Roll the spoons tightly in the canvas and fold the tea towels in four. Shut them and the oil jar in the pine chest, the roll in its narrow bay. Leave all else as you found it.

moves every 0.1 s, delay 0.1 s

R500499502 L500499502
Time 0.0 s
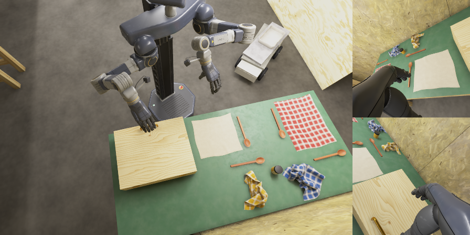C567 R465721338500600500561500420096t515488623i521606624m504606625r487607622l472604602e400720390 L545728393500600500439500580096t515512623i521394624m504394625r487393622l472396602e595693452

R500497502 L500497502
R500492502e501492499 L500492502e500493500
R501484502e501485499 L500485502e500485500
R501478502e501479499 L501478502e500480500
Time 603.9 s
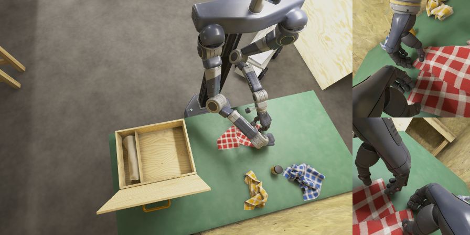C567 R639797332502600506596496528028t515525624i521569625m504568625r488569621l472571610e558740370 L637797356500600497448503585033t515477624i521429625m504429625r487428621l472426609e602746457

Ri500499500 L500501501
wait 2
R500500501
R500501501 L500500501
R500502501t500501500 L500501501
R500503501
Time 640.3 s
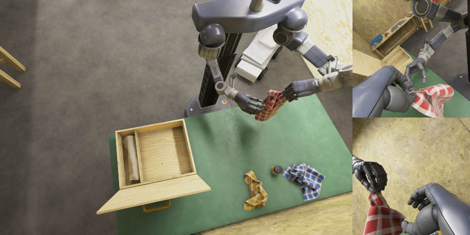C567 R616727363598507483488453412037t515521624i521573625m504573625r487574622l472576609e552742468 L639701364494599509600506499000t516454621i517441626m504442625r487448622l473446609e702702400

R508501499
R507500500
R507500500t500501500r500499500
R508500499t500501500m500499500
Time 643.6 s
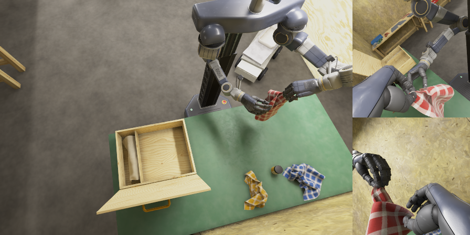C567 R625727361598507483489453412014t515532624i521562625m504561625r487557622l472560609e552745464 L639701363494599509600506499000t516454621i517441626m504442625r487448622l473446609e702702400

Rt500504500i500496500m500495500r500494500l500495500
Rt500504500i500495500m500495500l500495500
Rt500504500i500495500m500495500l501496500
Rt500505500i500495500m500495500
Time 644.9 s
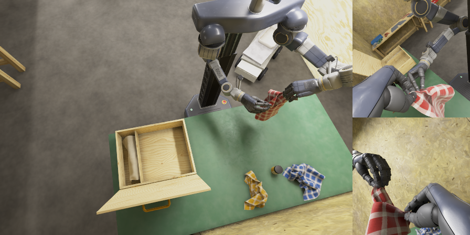C567 R625727361598507483489453412000t514541625i522552626m503549626r487547622l473548609e552745464 L639701363494599509600506499000t516454621i517441626m504442625r487448622l473446609e702702400

hold
hold
Ri498478489
hold
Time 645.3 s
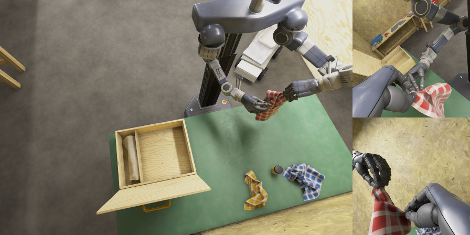C567 R625727361598507483489453412000t513543624i521552626m502548625r487547622l473548609e552745464 L639701363494599509600506499000t516454621i517441626m504442625r487448622l473446609e702702400

hold
hold
Rt506534482
hold
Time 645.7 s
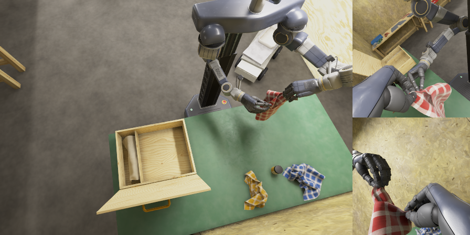C567 R625727361598507483489453412000t514544624i521552626m502548625r487547622l473548609e552745464 L639701363494599509600506499000t516454621i517441626m504442625r487448622l473446609e702702400

hold
hold
hold
hold
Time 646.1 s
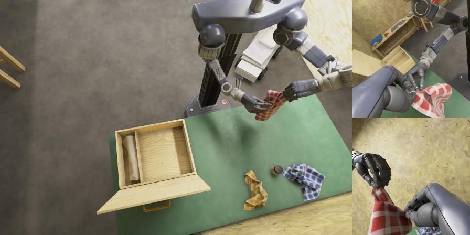C567 R625727361598507483489453412000t514545624i522553626m502548625r487547622l473548609e552745464 L639701363494599509600506499000t516454621i517441626m504442625r487448622l473446609e702702400

hold
hold
R496499499501499501500 L499500500500498500500e503498503
R493498496502499502500 L500500500500495501500e507494507
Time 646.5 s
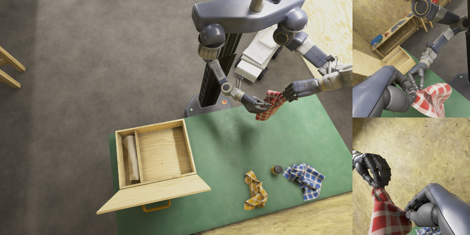C567 R624727361598508483489453412000t514545624i522553626m502548625r487547622l473548609e552745464 L639701363494599509600506500000t516454621i517441626m504442625r487448622l473446609e702702400

R489497493502499504500 L501500499501492501500e510493511
R488496492502498505500 L502500498501490501500
R487496491503497505500 L502500498501489501500
R486496490503498505500 L502500498500488501500
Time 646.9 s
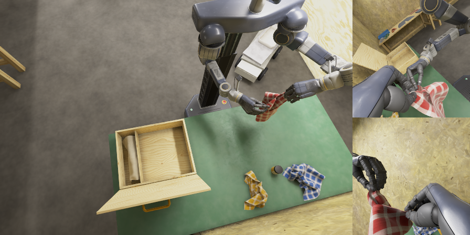C567 R620726357598515487495456410000t514545624i522553626m502548626r487547622l473548609e550749459 L640702362491599509599507515000t516454621i517441626m504442625r487448622l473446609e706701405

R486496490503498505500 L502500498500488501500
R486496491504498505500 L502500498501489502500
R486497491504498505500 L501500498501489502500
R486497491503498505500 L501501498501489501500e506500510
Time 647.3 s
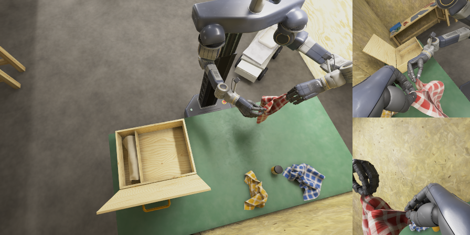C567 R615725353597522491500460408000t514545624i522553626m502548626r487547622l473548609e550751454 L641702361488599509595509530000t516454621i517441626m504442625r487448622l473446609e707702408

R487496491503498506500 L502501498501489501500
R487495491503498506500 L502500498500489501500
R487493492503498506500 L502500498500489501500
R488492493502499507500 L502501497500488502500
